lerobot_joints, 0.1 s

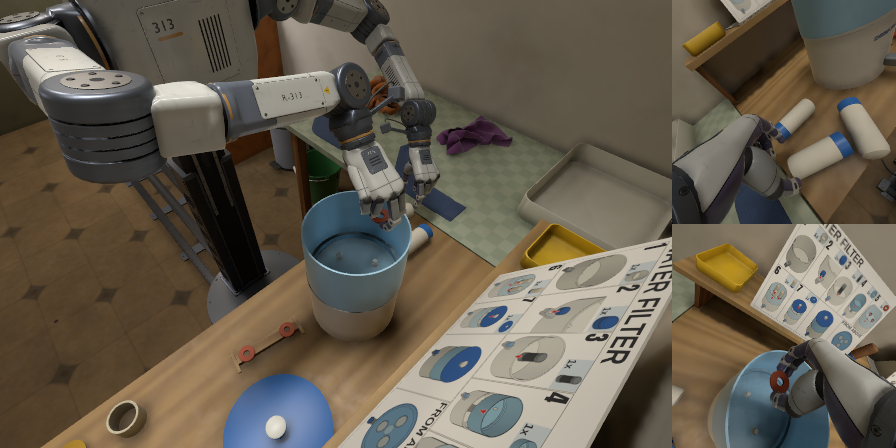R joints 96 3 -104 95 58 -85 106, 534 82 309, 0 0 -100, 99 -17 0, 29, tips 15 25 124, 23 69 125, 6 68 125, -10 43 55, -22 42 51. L joints -10 67 -21 102 78 -30 -12, 417 359 84, -7 -18 -98, -92 39 0, 39, tips 15 -10 124, 15 -84 125, 6 -43 75, -10 -40 66, -21 -39 60. Torso joints 849. Base. Camera 803 -268 781, -49 44 -75, 68 73 -2
{"right_j1.pos": 95.6, "right_j2.pos": 3.4, "right_j3.pos": -103.6, "right_j4.pos": 94.7, "right_j5.pos": 58.1, "right_j6.pos": -85.2, "right_j7.pos": 106.0, "right_grip.pos": 30, "right_thumb_x.pos": 15.3, "right_thumb_y.pos": 24.7, "right_thumb_z.pos": 124.2, "right_index_x.pos": 23.4, "right_index_y.pos": 69.2, "right_index_z.pos": 125.2, "right_middle_x.pos": 6.1, "right_middle_y.pos": 68.3, "right_middle_z.pos": 125.3, "right_ring_x.pos": -10.1, "right_ring_y.pos": 43.4, "right_ring_z.pos": 55.5, "right_little_x.pos": -21.8, "right_little_y.pos": 41.8, "right_little_z.pos": 50.9, "left_j1.pos": -10.0, "left_j2.pos": 67.1, "left_j3.pos": -21.2, "left_j4.pos": 102.0, "left_j5.pos": 78.4, "left_j6.pos": -30.4, "left_j7.pos": -11.8, "left_grip.pos": 41, "left_thumb_x.pos": 15.1, "left_thumb_y.pos": -9.7, "left_thumb_z.pos": 124.3, "left_index_x.pos": 15.2, "left_index_y.pos": -83.9, "left_index_z.pos": 125.3, "left_middle_x.pos": 5.8, "left_middle_y.pos": -43.3, "left_middle_z.pos": 74.6, "left_ring_x.pos": -9.8, "left_ring_y.pos": -40.0, "left_ring_z.pos": 66.1, "left_little_x.pos": -21.2, "left_little_y.pos": -38.8, "left_little_z.pos": 59.8, "t1.pos": 849.2, "forward.pos": 0.0, "left.pos": 0.0, "turn_left.pos": 0.0}

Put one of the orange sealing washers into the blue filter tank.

{"right_j1.pos": 95.0, "right_j2.pos": 3.3, "right_j3.pos": -104.0, "right_j4.pos": 94.6, "right_j5.pos": 57.5, "right_j6.pos": -84.8, "right_j7.pos": 106.4, "right_grip.pos": 15, "right_thumb_x.pos": 16.1, "right_thumb_y.pos": 36.6, "right_thumb_z.pos": 121.5, "right_index_x.pos": 22.9, "right_index_y.pos": 62.8, "right_index_z.pos": 123.5, "right_middle_x.pos": 6.0, "right_middle_y.pos": 62.2, "right_middle_z.pos": 122.6, "right_ring_x.pos": -10.2, "right_ring_y.pos": 43.7, "right_ring_z.pos": 55.3, "right_little_x.pos": -21.3, "right_little_y.pos": 41.3, "right_little_z.pos": 51.6, "left_j1.pos": -10.0, "left_j2.pos": 67.1, "left_j3.pos": -21.2, "left_j4.pos": 102.0, "left_j5.pos": 78.4, "left_j6.pos": -30.4, "left_j7.pos": -11.7, "left_grip.pos": 41, "left_thumb_x.pos": 15.1, "left_thumb_y.pos": -9.4, "left_thumb_z.pos": 124.3, "left_index_x.pos": 15.3, "left_index_y.pos": -84.1, "left_index_z.pos": 125.3, "left_middle_x.pos": 5.8, "left_middle_y.pos": -43.3, "left_middle_z.pos": 74.7, "left_ring_x.pos": -9.9, "left_ring_y.pos": -40.1, "left_ring_z.pos": 66.2, "left_little_x.pos": -20.6, "left_little_y.pos": -38.8, "left_little_z.pos": 59.9, "t1.pos": 849.0, "forward.pos": 0.1, "left.pos": 0.0, "turn_left.pos": 0.0}
